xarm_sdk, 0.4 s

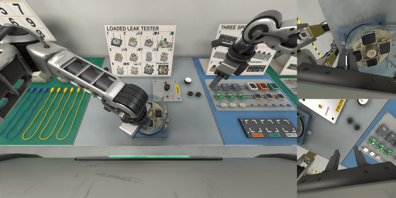R 399 -290 198, 0 0 -100, 71 -71 0, 40. L 227 39 126, 2 0 -100, 86 -50 1, 6. Base. Head 0 58. Camera 109 0 526, 53 0 -85, 0 -100 0
right.set_servo_cartesian([399.3, -289.9, 198.5, -179.8, 0.1, 45.0])
right.set_gripper_position(308)
left.set_servo_cartesian([227.4, 39.2, 125.9, 179.3, -0.7, 59.7])
left.set_gripper_position(45)
base.move(0.0, 0.0, 0.0)
head.move(0.0, 58.0)

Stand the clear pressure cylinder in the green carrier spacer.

right.set_servo_cartesian([399.2, -289.9, 198.5, -179.8, 0.1, 45.0])
left.set_servo_cartesian([227.2, 38.3, 110.8, 178.8, -0.7, 59.7])
left.set_gripper_position(0)
base.move(0.1, 0.0, 0.0)
head.move(0.1, 58.0)
